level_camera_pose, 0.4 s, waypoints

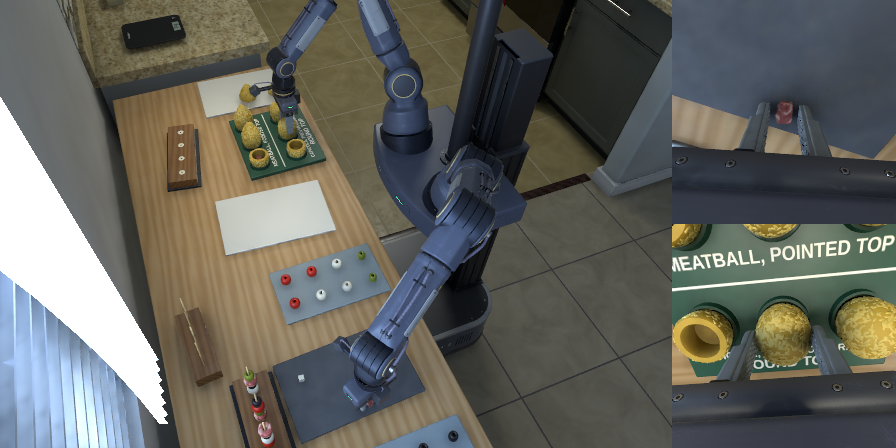R -157 1125 1311, 0 100 0, -36 0 93, 55. L 67 1167 447, 0 100 0, 78 0 63, 28. Base. Camera 1191, 0 78 63, 100 0 0
R461781578500600500464500593055 L517792362500600500578500563028 B500500500

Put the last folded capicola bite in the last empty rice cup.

R461781578499600500465500594066 L517791362500600500577500563016
